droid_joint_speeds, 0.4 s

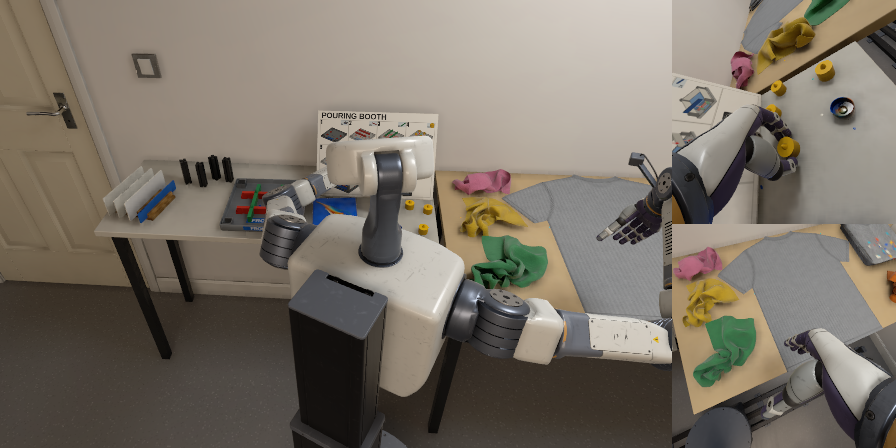R joints 67 65 -37 89 84 -100 50, 541 -392 1074, -24 49 -84, 85 -31 -42, 96, tips 15 -12 123, 21 106 124, 4 106 125, -13 107 122, -28 104 102. L joints 58 36 -54 61 83 -61 -40, 684 245 818, 0 0 -100, -64 77 0, 33, tips 15 -22 124, 24 -70 125, 7 -71 125, -10 -40 66, -21 -39 60. Torso joints 660. Base. Camera -534 -234 1846, 67 37 -65, 48 -88 -1

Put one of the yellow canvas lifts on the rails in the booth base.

[0.00, 0.00, 0.00, 0.00, 0.00, 0.00, 0.00, 0.00, 0.000, 0.000, 0.000, 0.000, 0.000, 0.000, 0.000, 0.000, 0.000, 0.000, 0.000, 0.000, 0.000, 0.000, 0.000, 0.00, 0.00, 0.00, 0.00, 0.00, 0.00, 0.00, 0.74, 0.000, 0.003, 0.000, -0.002, 0.001, 0.000, 0.000, 0.015, 0.000, 0.000, 0.000, 0.000, 0.000, 0.000, 0.000, 0.000, 0.000, 0.000, 0.000]
